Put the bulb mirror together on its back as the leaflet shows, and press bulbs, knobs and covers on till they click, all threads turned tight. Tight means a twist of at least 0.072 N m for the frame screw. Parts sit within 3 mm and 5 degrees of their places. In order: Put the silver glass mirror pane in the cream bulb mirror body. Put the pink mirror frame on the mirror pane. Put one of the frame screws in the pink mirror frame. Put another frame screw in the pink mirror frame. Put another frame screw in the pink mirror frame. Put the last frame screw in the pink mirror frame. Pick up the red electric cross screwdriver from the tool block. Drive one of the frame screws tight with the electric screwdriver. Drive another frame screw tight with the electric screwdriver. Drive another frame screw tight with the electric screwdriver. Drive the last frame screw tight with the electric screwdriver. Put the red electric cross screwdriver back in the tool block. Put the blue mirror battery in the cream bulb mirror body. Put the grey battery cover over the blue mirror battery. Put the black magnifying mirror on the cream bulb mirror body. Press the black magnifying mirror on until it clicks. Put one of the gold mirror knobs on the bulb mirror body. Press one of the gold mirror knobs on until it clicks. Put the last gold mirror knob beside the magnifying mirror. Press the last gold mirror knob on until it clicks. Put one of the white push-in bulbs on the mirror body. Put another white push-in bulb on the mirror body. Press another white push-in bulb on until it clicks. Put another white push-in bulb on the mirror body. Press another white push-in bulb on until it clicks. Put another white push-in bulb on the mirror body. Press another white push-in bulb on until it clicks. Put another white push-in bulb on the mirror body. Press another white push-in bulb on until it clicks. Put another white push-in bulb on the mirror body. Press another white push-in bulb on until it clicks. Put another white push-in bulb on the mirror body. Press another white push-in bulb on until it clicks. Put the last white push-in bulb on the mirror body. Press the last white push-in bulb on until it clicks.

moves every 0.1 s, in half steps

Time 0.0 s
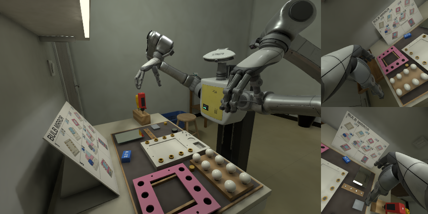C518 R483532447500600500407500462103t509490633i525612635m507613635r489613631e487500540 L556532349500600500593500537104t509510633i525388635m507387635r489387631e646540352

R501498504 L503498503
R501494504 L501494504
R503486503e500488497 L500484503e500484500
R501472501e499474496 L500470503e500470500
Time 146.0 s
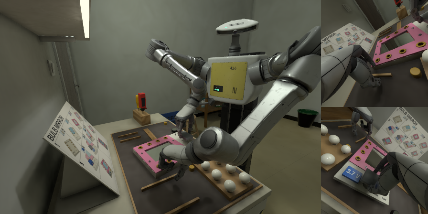C518 R528591413500600501417500445025t514522634i516578635m507549568r489547560e496487468 L504597358479597515580526446027t514479634i516419635m507453581r489457571e601501350

R550510439t501521495
R532514461t501521495
R515508484t501521496
R503502497t501521496
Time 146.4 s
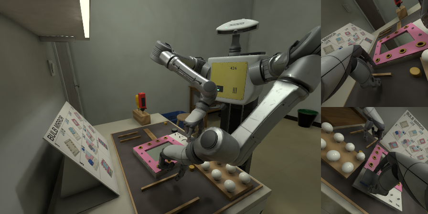C518 R536593404500600500417500444025t514522634i516578635m507549568r489547560e502491460 L504597358479597515580526446027t514479634i516419635m507453581r489457571e601501350

Rt501520496
Rt501520496i502481496
Rt501520496i502482496
R501502504t501519496
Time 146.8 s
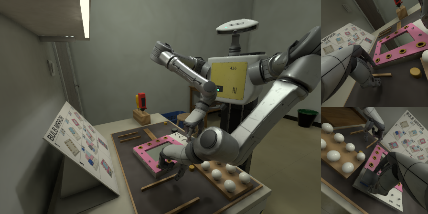C518 R536593404500600499418500443025t514521634i516578635m507549568r489547560e502491460 L504597358479597515580526446027t514479634i516419635m507453581r489457571e601501350

R501506507t501518496i502482496
R500508506t501518496i502483496
R500510503t501517496
R500510503t501517496e504506493
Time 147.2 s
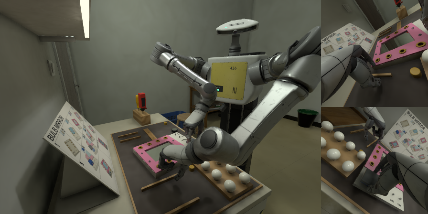C518 R536595404500600499418500443025t514522634i516578635m507549568r489547560e502492459 L504597358479597515580526446027t514479634i516419635m507453581r489457571e601501350

R500510503t501518496
R500508503t501520496i502481496
Rt502521495i503480495
R500500503500502500500t502521495
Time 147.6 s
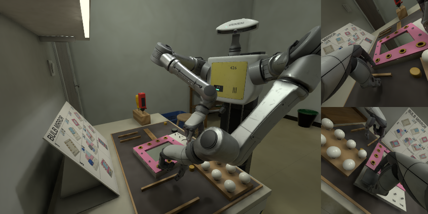C518 R536597404500600499418500443025t514522634i516578635m507549568r489547560e502493458 L504597358479597515580526446027t514479634i516419635m507453581r489457571e601501350

Rt501520496
Rt501520496
Rt502529492i503472491m500500501
Rt504542485i505460484
R500502503t505543484i506459483
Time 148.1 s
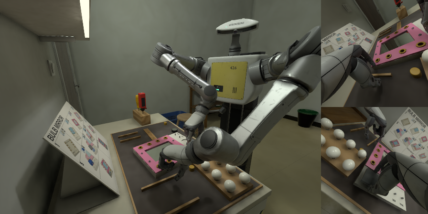C518 R536597404500600500417500444025t514522634i517578635m507549568r489547560e502493458 L504597358479597515580526446027t514479634i516419635m507453581r489457571e601501350

R501506504t505544484
R501510501t505543484m500500499
R500514503t504541485i506461484
R500518503t504538487i506463486
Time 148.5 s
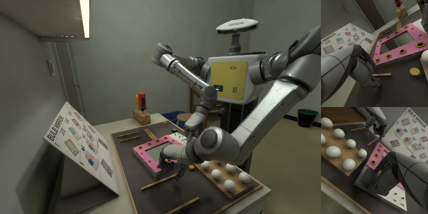C518 R536598404500600499417500444024t514523634i516578635m507549568r489547560e502493458 L504597358479597515580526446027t514479634i516419635m507453581r489457571e601501350

R500520503t503536489i505465488
R501516501t502523495i502478494
R500510503t500504499i500496499
R500504503t500500499i501501500
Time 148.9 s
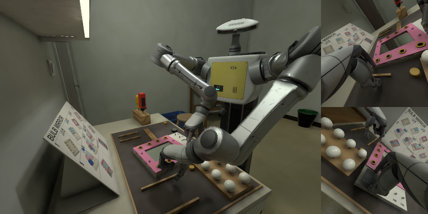C518 R536598404500600499417500444025t514522634i515577635m507549568r489547560e502494458 L504597358479597515580526446027t514479634i516419635m507453581r489457571e600502350

R501502504t500500499
R501502504t500501500i500501500
Rt500501500i500502500
Rt500498500i501505500
